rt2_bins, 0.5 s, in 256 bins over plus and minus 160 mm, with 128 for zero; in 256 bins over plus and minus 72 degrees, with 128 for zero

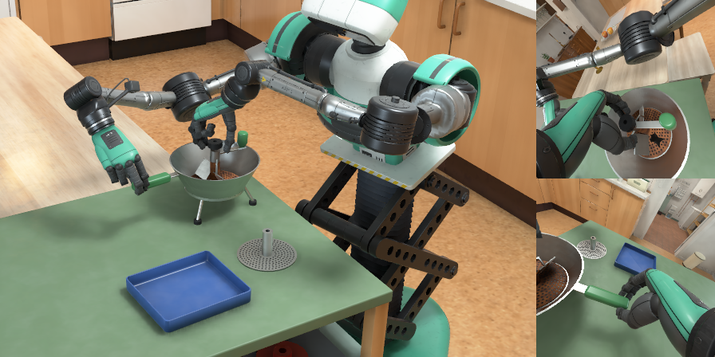R 611 -193 117, -26 8 -96, 25 97 1, 18, tips 15 29 124, 24 62 125, 6 63 125, -10 43 56, -22 42 51. L 414 -161 158, -1 2 -100, -30 95 2, 42, tips 15 -18 124, 24 -75 125, 6 -75 125, -10 -40 63, -21 -38 57. Base. Camera 1641 1143 1034, -65 -60 -47, -69 72 3

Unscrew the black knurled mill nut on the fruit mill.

0 128 128 128 128 128 128 246 128 128 128 128 128 128 128 128 128 128 128 128 128 128 128 129 127 128 127 128 27 168 128 124 128 128 132 128 128 132 128 128 128 130 128 127 130 128 128 128
